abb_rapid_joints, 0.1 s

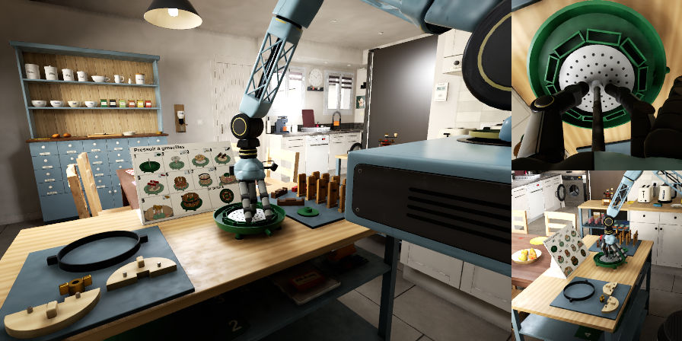R joints 11 49 14 106 -23 29 -139, 701 -2 62, -1 0 -100, -92 39 1, 27, tips 0 -26 175, 30 126 155, 0 25 178, -30 126 156. Torso joints 610. Camera 8 475 360, 79 -58 -19, -59 -81 -2
MoveAbsJ [11.2,49.0,14.2,105.6,-22.7,28.8,-138.5], vmax, fine, tool0;
g_MoveTo 26.9;
Set_thumb [0.0,-25.7,175.2];
Set_index [30.3,126.3,155.5];
Set_middle [0.0,24.6,178.2];
Set_ring [-30.3,125.8,155.6];
Set_torso [610.0];

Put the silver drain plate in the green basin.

MoveAbsJ [11.7,47.5,14.9,105.9,-22.4,30.0,-138.8], vmax, fine, tool0;
g_MoveTo 37.2;
Set_thumb [0.0,-30.6,176.2];
Set_index [30.3,125.4,156.3];
Set_middle [0.0,28.6,178.2];
Set_ring [-30.3,125.6,156.7];
